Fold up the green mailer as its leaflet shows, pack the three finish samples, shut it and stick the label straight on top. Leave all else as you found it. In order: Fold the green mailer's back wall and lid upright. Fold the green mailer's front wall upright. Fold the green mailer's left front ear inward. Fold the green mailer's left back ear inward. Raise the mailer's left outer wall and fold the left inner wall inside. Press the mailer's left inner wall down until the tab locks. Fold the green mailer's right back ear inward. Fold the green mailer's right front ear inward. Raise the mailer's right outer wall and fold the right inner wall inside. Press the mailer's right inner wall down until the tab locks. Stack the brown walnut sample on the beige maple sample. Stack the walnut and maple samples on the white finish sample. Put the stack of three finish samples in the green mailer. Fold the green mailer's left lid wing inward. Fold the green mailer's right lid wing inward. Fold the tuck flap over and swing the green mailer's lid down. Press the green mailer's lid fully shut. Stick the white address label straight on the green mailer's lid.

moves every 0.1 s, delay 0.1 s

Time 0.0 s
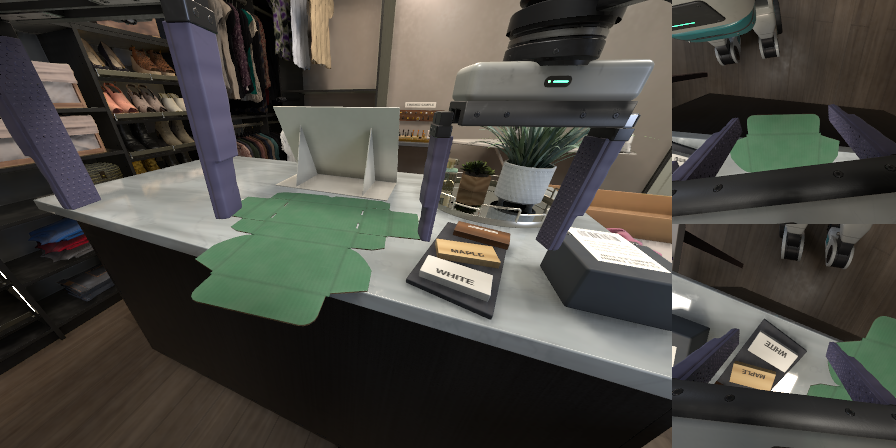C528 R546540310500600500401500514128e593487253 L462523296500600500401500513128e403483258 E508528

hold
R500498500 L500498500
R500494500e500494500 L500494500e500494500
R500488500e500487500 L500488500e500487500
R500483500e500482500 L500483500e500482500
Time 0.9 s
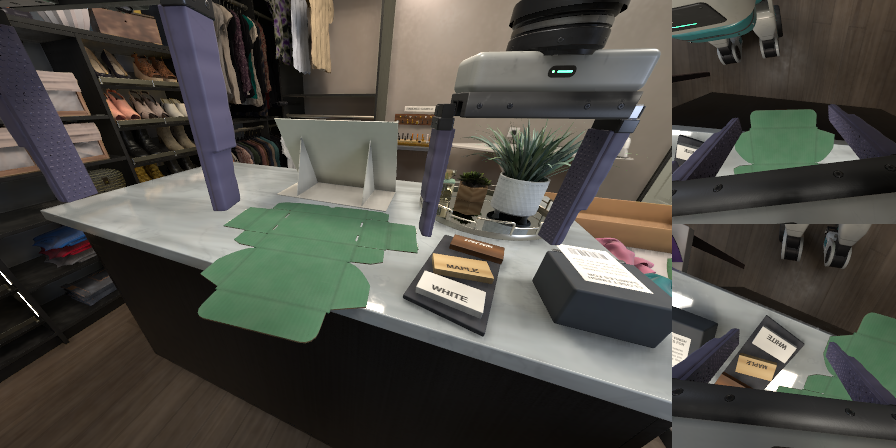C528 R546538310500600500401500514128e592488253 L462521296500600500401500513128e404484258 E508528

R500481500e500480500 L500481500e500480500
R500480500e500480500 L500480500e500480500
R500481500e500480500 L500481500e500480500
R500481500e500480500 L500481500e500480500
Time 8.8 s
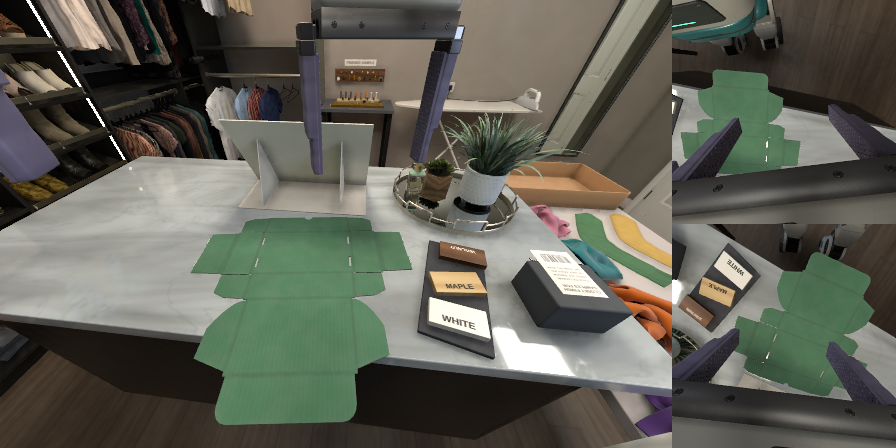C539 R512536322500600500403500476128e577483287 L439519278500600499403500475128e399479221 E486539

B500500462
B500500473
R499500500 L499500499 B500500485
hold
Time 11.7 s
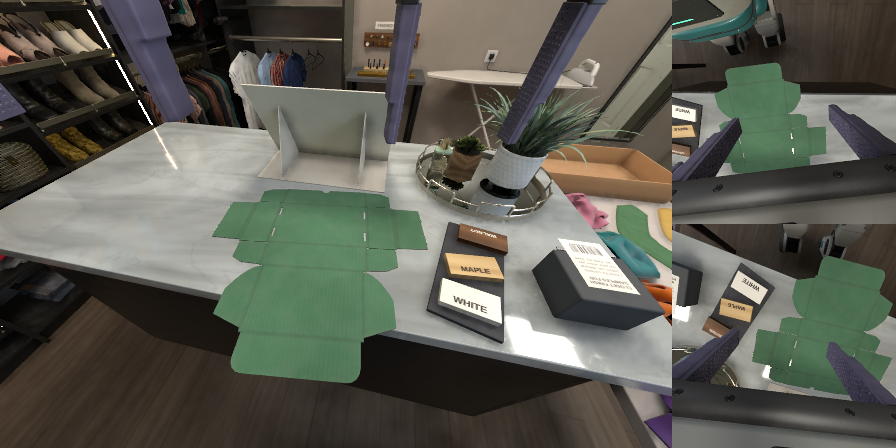C545 R535534317500600500400500501128e588481267 L456519295503600500400503506128e400479250 E500545

L509510512501506496500e496509513
L511511512501507495500e496510514
L513512513502508494500e495511515
L513513514502509494500e495513516
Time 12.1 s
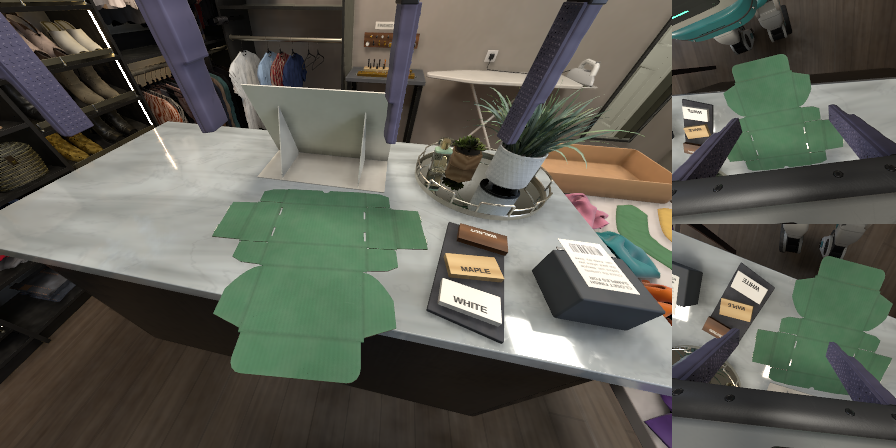C545 R535534317500600500400500501128e588481267 L460524300510599501402510517128e398482256 E500545

L514513515502509493500e495515517
L515514516502509492500e494518518
L516514517503509491500e493520518
L517514517504509490500e493521517
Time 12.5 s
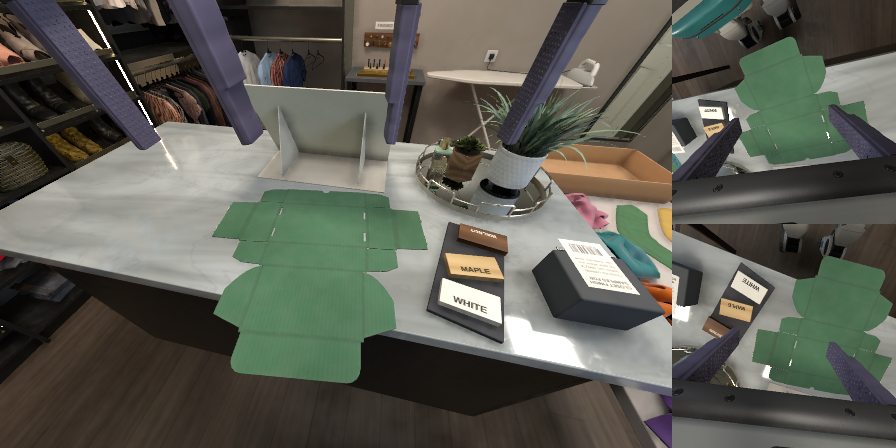C545 R535534317500600500400500501128e588481267 L466530307521598502407519531128e396489263 E500545

L518514518505509490500e493523517
L518514518505509489500e493525517
L517513519505509488500e492527515
L517513520506509488500e492529514
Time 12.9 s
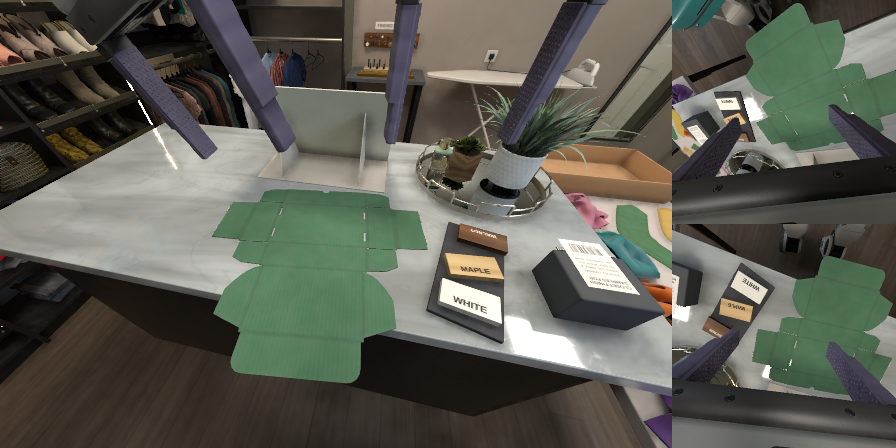C545 R535534317500600500400500501128e588481267 L474536315537593504416531545128e393499271 E500545

L516512520507508488500e491530512
L515511521508506487500e490533510
L513510522509505486500e490535508
L510509523510504487500e490535505
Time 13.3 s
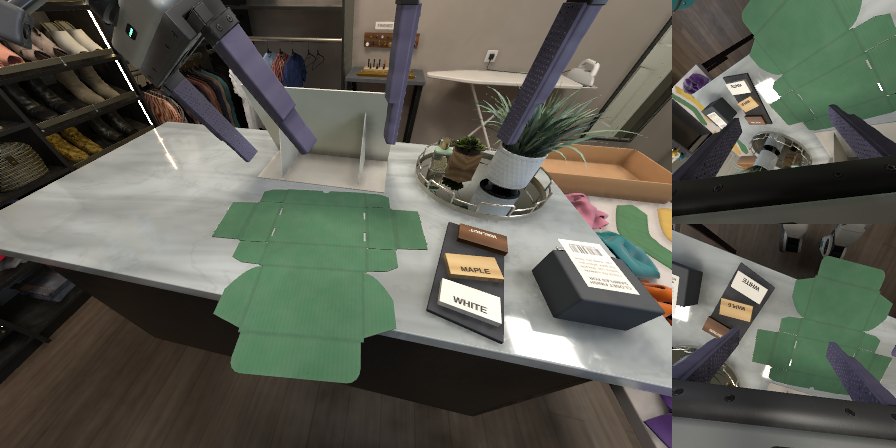C545 R535534317500600500400500501128e588481267 L481541324555583509429540558128e389513277 E500545

L507508524511503487500e491534503
L504507526511502487500e490535500
L500507527512500488500e490535497
L496507528513499489500e490537495
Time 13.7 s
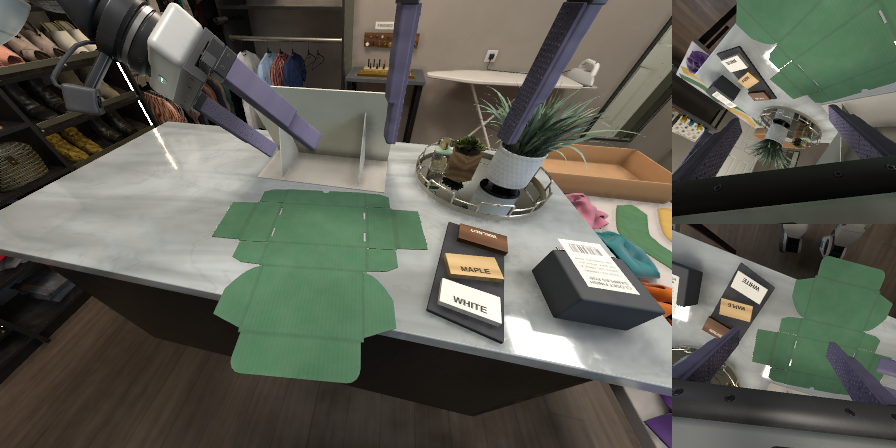C545 R535534317500600500400500501128e588481267 L484545335570569519440543568128e385528278 E500545

L491507528514498489500e490535492
L486507529514496490500e490533488
L481508529514494492500e491532487
L476508528516493494500e491531483
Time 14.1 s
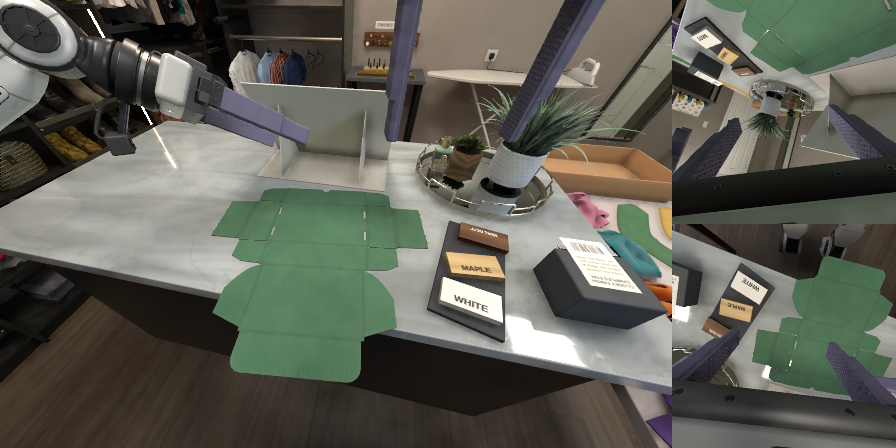C545 R535533317500600500400500501128e588481267 L479547348578551535443537574128e381542275 E500545

L472510526516492496500e490528480
L467510525516491498500e491526479
L464511523516491500500e491524477
L461511521516490502500e491521475
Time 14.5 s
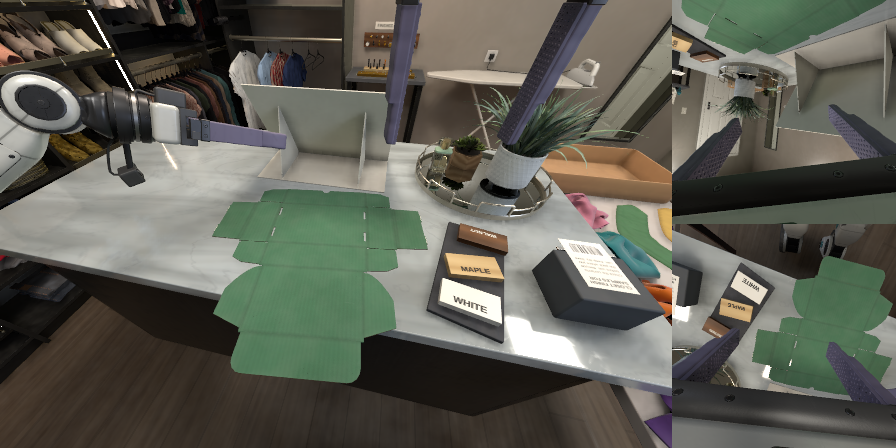C545 R535534317500600500400500501128e588481267 L466552359575537555436521574128e377556267 E500545

L459510518517490504500e492518475
L458509516518490506500e493516475
L457507518521489510500e494514476
L460503520528488514500e498517479
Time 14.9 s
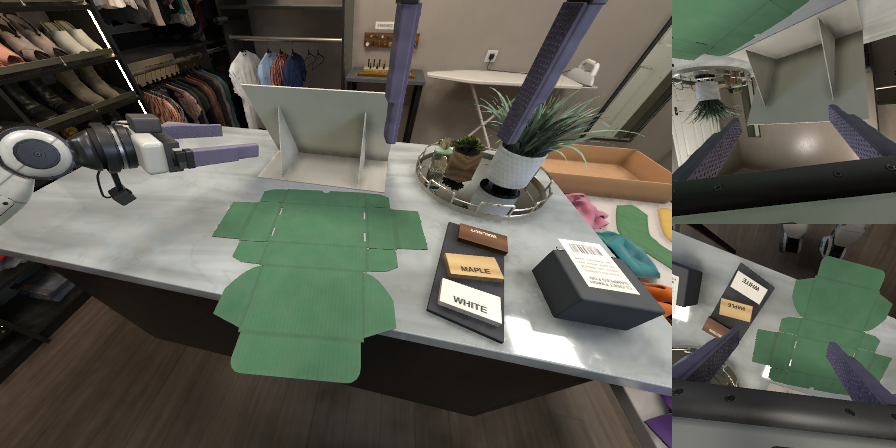C545 R535534317500600500400500501128e588481267 L448556367563524574425496566128e373564256 E500545

L465498520534488518500e502521482
L471493514537488521500e505523484
L475486506539488523500e505521485
L477478498540488526500
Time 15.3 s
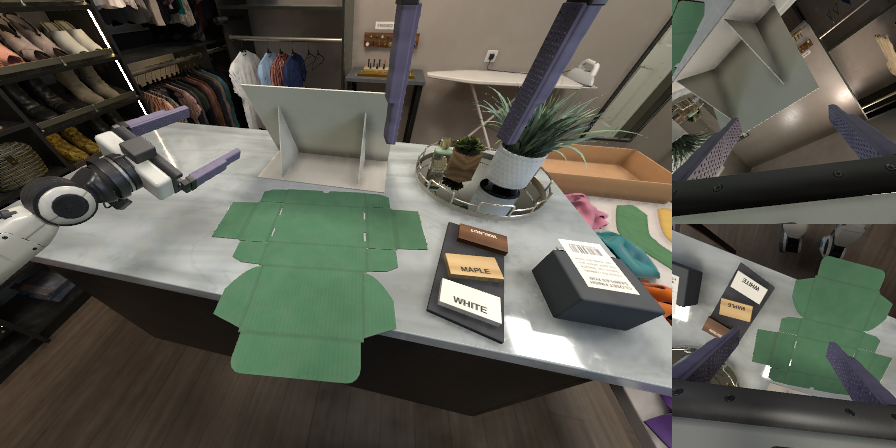C545 R535534317500600500400500501128e588481267 L433555374545496589424446536128e374572248 E500545

L477470492541487530500
L479464488541486534500
L485463483542485537500
L492466478541485538500
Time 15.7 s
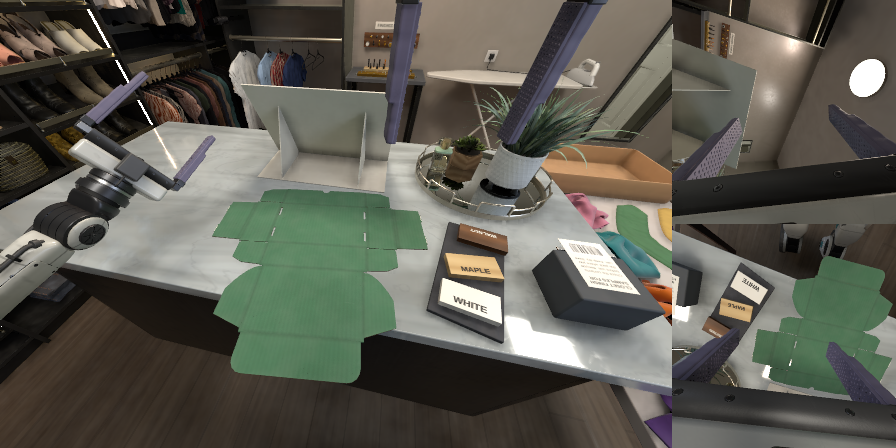C545 R535534317500600500400500501128e588481267 L424541370539461583460411477128e375578243 E500545

L499473475540485537500
L506482472538487536500
L511492471536489535500
L514502471534491534500
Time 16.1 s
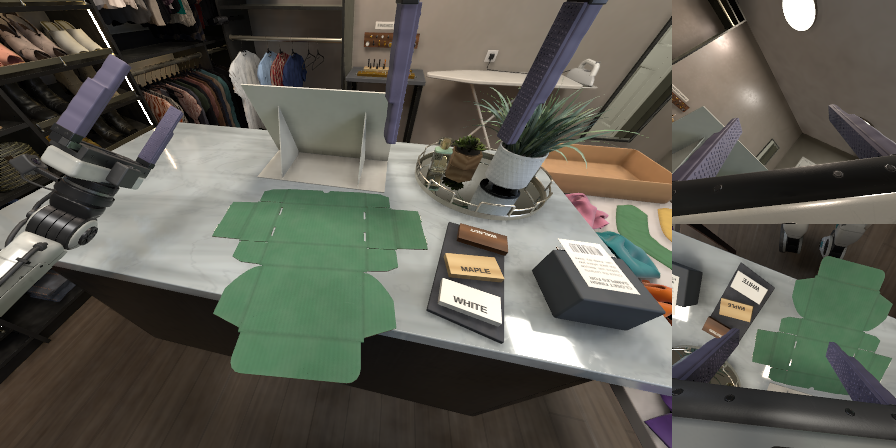C545 R535534317500600500400500501128e588481267 L424531359552442562517436425128e377580243 E500545

L516511472532493532500
L517519473530495531500
L516525475528496529500
L513529476526498526500
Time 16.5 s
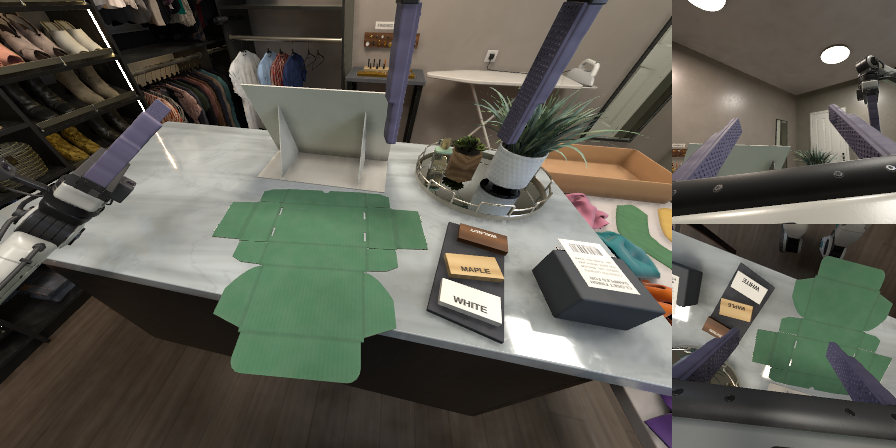C545 R535534317500600500400500501128e588481267 L431537347575448542545493411128e377580244 E500545

L511532478523500524500
L509534480520502523500e501500502
L506534481518503521500e502501502
L503533482516503519500e501501502
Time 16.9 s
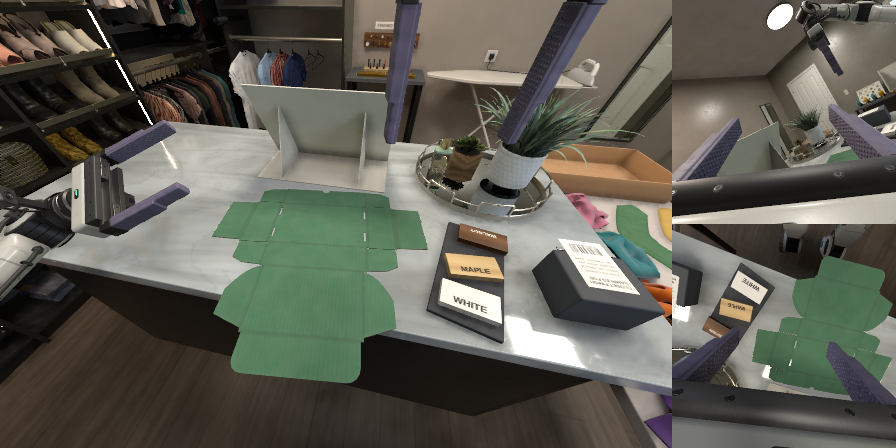C545 R535534317500600500400500501128e588481267 L435551337591467526539539416128e377580244 E500545

L501533484514504517500
L499530485512504515500
L498527487511504513500
L497524488509505511500e502501502
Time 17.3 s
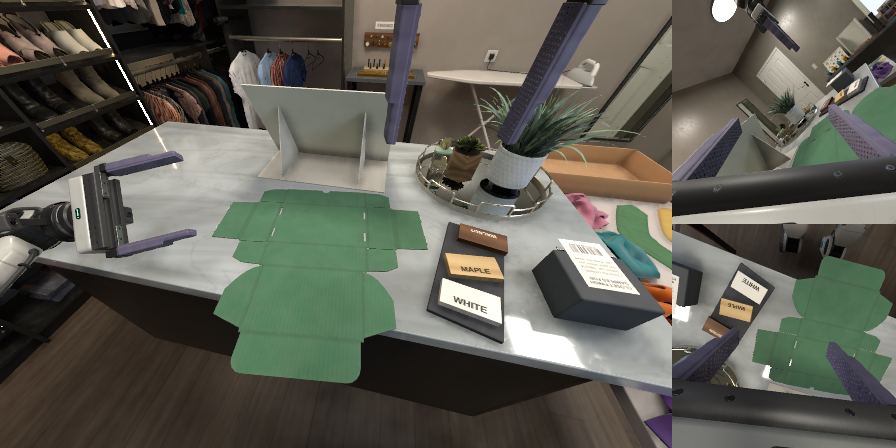C545 R535534317500600500400500501128e588481267 L435565330598485516522563426128e377580245 E500545

L497520489507505509500e503503502
L497517492505503507500
L497514493504503506500
L498510495503502504500
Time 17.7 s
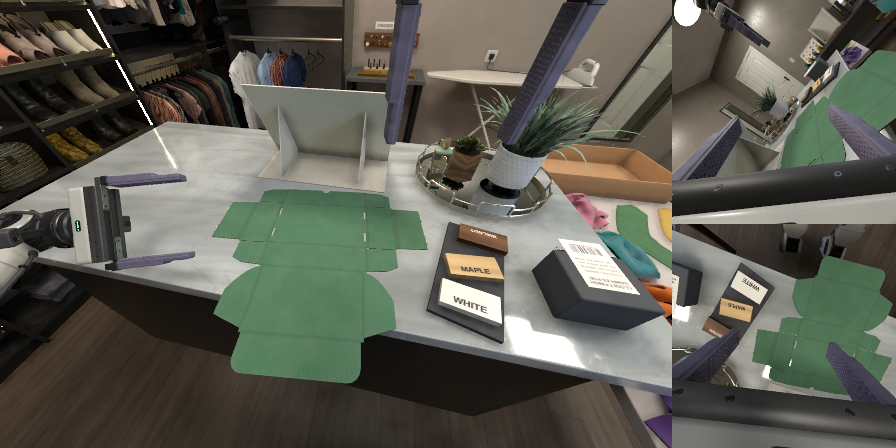C545 R535534317500600500400500501128e588481267 L434574326599497510509573432128e377580245 E500545

L499506497501501503500
hold
hold
R498503502499502501493 L500502499501500500474
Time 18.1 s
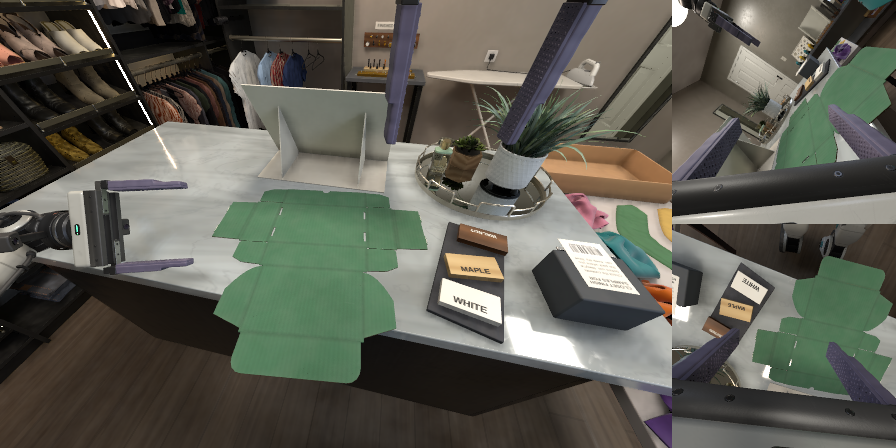C545 R535534317500600500400500501128e588481267 L434576325600500508505574433128e377580245 E500545

R490517510496511504500 L499515492
R481532519493520508486 L499529484500500500460
R476540524491524509500 L498536479500500500460
R475540525491526510492e491518524 L498536475500501500467
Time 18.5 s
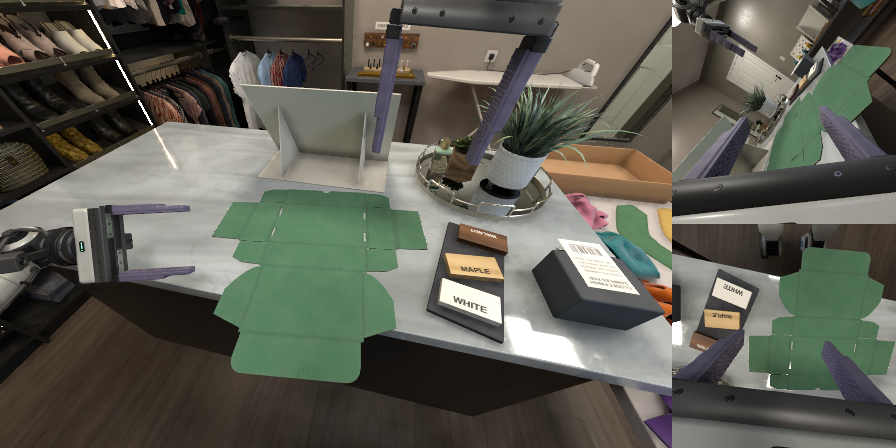C545 R529543323491599493403493521114e587484272 L433585320600500508505575434092e377581241 E500545

R475539525492526510500e492519521 L498534467
R476538525492525510493e494521521 L497531462
R476538525491525510500e496525521 L498529467500500500500
R476539526491526510493e496525519 L500528476
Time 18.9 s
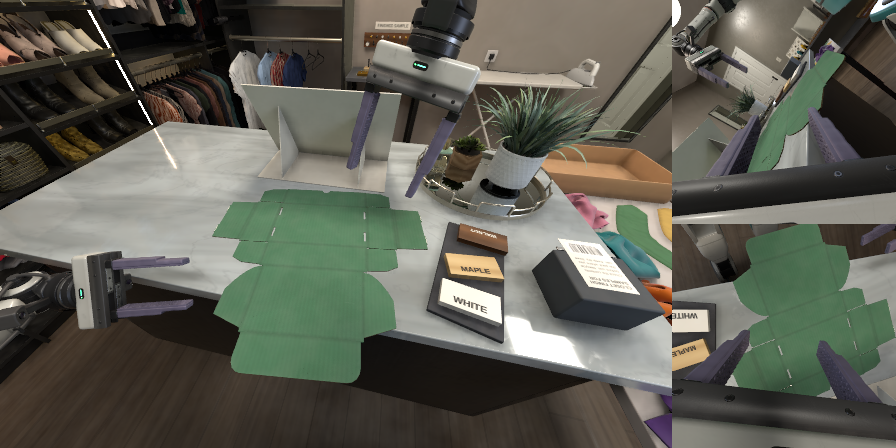C545 R518561334473595486420486558099e583493282 L432599305600500508505575434070e376584229 E500545

R475539527492526510500e496525517 L502528488
R475538527492525510492e497526515 L502525497
R475537527492525511500e496528516 L502515501
R476538528492526510493 L501505501
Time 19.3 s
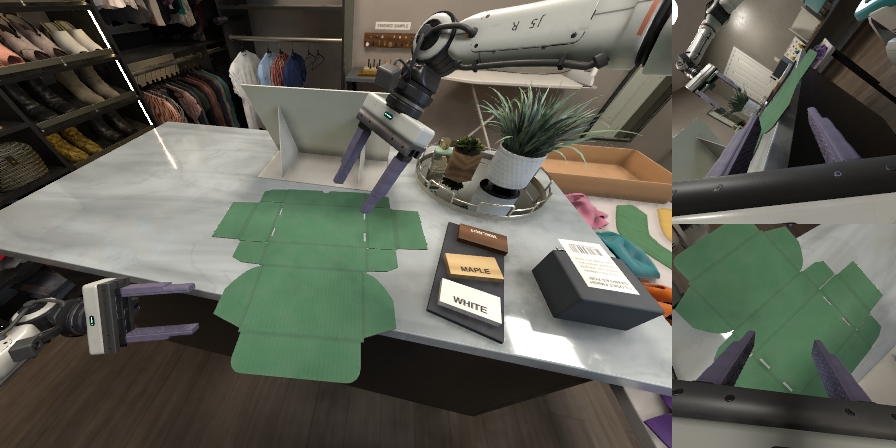C545 R507578345454588488451486586084e580505291 L433611301600500508505575434070e379587225 E500545

R477538528492526510500
R476537528492525510493
R476537529492526510500
R478535528493524510500
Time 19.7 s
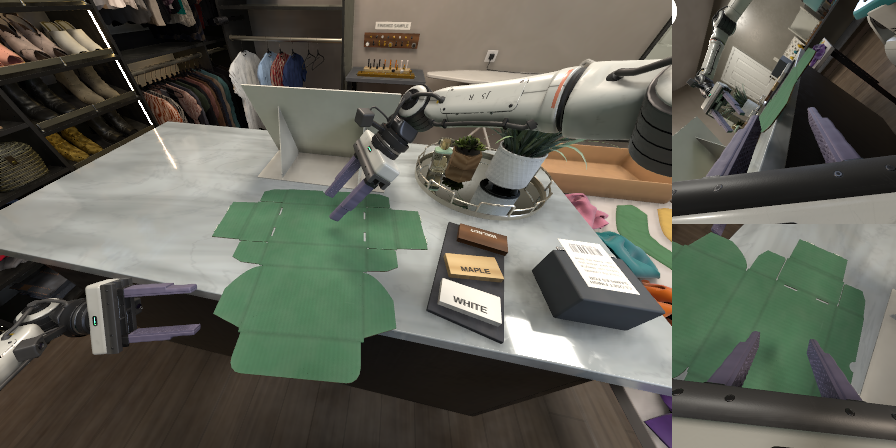C545 R497595357439579497489495599070e577519297 L433611301600500508505575434070e379587226 E500545

R487521517496515506500
R496506506
hold
hold
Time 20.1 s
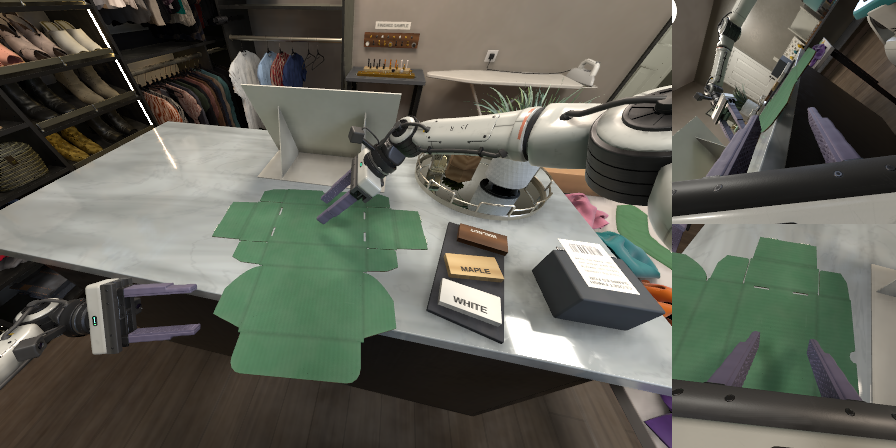C545 R492602363433574505508500600070e575528300 L433611301600500508505575434070e379587226 E500545

R501505501 L520500499
R501511501 L539499497
R501514500 L547498496
R501513500500501500500 L546498496
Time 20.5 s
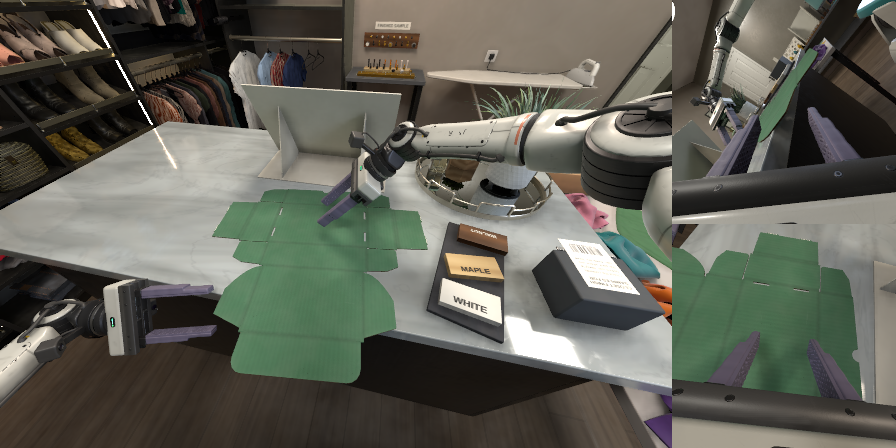C545 R492606364434575505507500600070e574529300 L444611300600500507505575434070e380589224 E500545

R501513501 L546498496
R502512501 L543498496
R502511501500500500500 L526499498
L508501501
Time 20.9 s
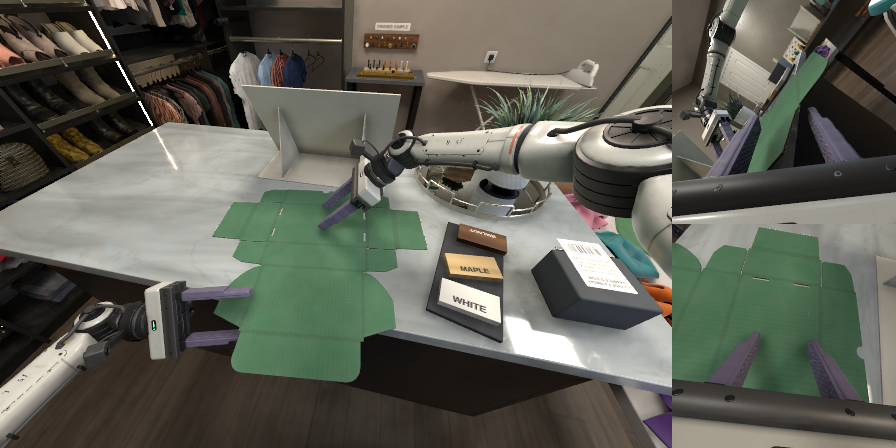C545 R492608364433574506508500600070e575532301 L463610299600500507505575434070e384593222 E500545

hold
hold
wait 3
L499501503
hold
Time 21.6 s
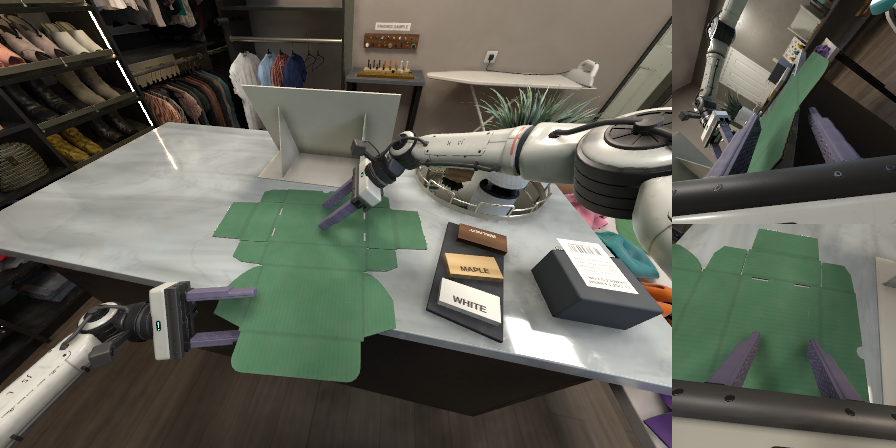C545 R493608364432573506508500600070e575533301 L463610299600500508505575434070e385594221 E500545

hold
hold
L500491504498500500500
L499482507496501500495
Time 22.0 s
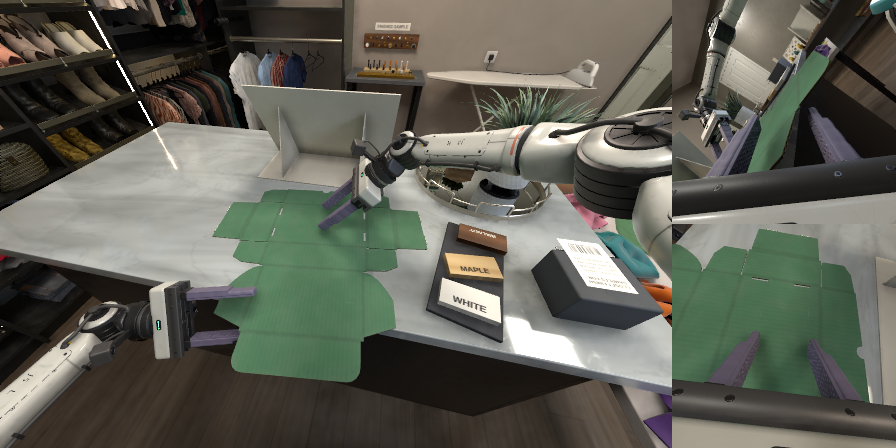C545 R493608364432573506508500600070e575533301 L463610299600500508505574433070e385594222 E500545

L499478507492500501500
L499478506489499502491
L500482511490498502500
L501488519491498501497
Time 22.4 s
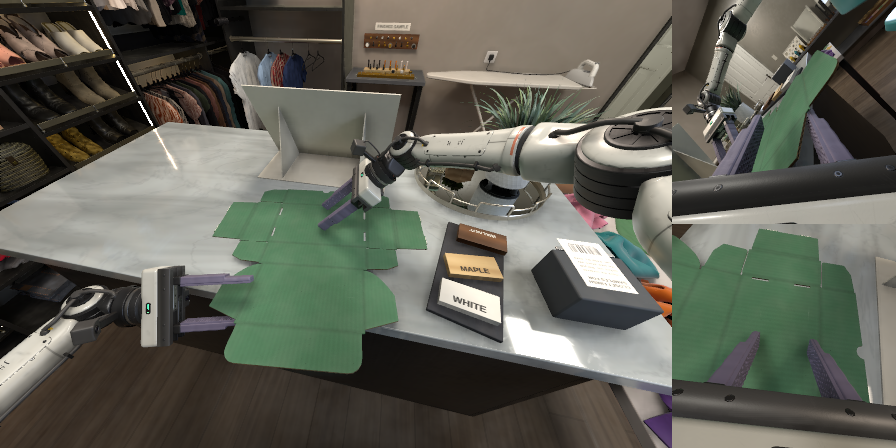C545 R493608364432573506508500600070e575533301 L463600302600503508504566425061e380589224 E500545

L502491523492498501500
L502492524493498501496
R501512500 L502494525493498502500
L501497526493498502497
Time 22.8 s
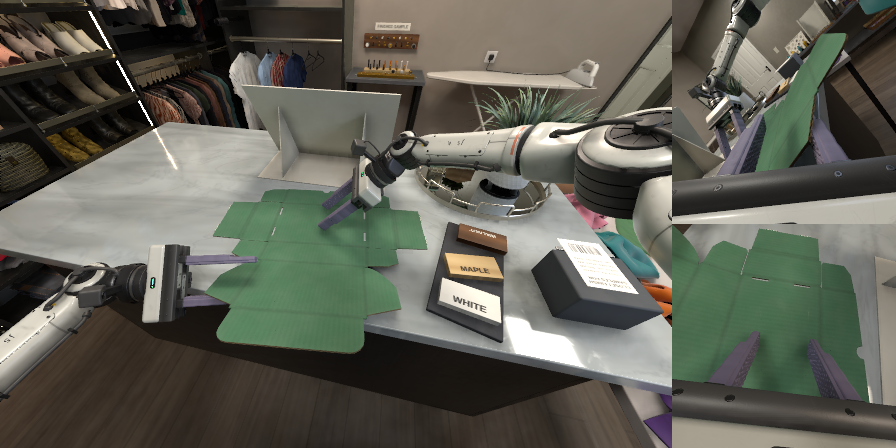C545 R493608364432573506508500600070e575533301 L464596311599506510504557418055e379587231 E500545

L501500526493498502500
L502502526494498502497
L502504527495498502500
L502505527494497502495
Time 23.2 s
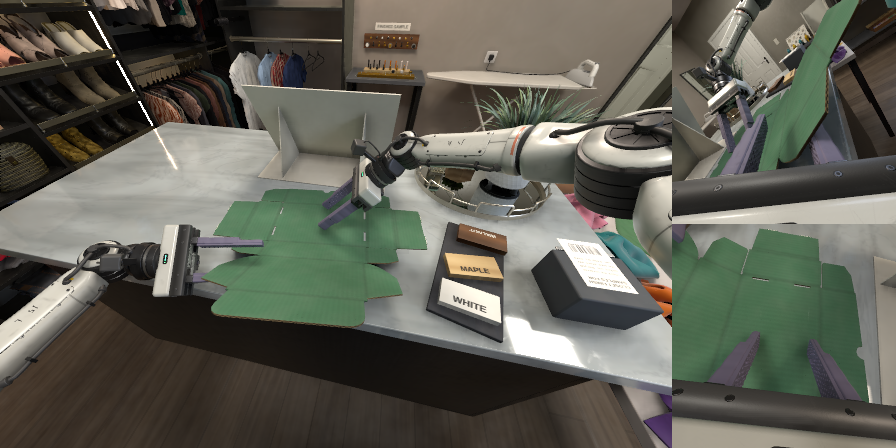C545 R493608365432573506509500600070e575533301 L464596321599511510504549413050e381587240 E500545

L502506527495497503500
L502508526496498503496
L502510526497498503500
L502510525498498505483
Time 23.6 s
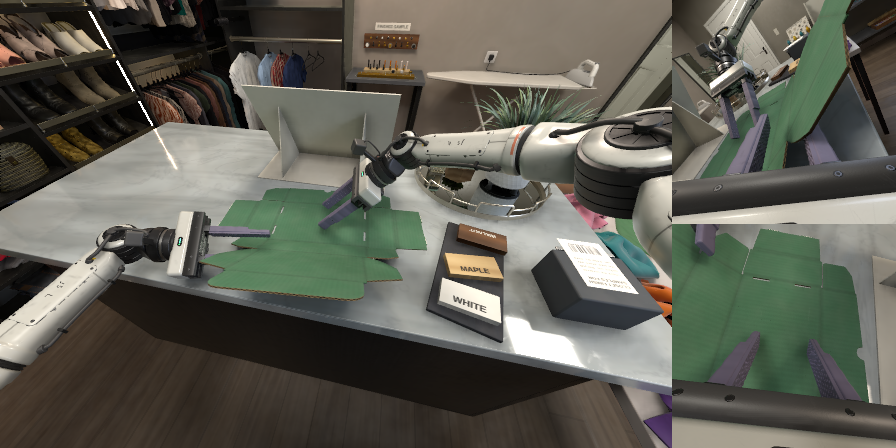C545 R493608365432573507510500600070e575533301 L465598331598516511503542409042e384588249 E500545

L502505521499499508500
R500512496 L502499517498500512488
L501497512494502513500
L500498508491502512500
